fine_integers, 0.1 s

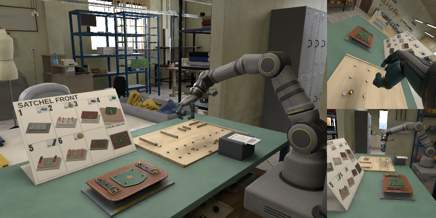R 514 92 143, -9 19 -98, 36 92 15, 11, tips 14 22 91, 14 56 92, 5 36 63. Base. Camera -171 876 450, 70 -67 -24, -69 -72 -1
51358,9238,14267,-5346,-29584,-2600,1108,1399,2250,9076,1431,5605,9174,548,3631,6251,0,0,0

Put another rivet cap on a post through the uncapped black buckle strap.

50570,6389,13828,-5151,-29337,-1466,1106,1445,2293,9130,1455,5531,9187,510,3634,6246,2,-4,-1
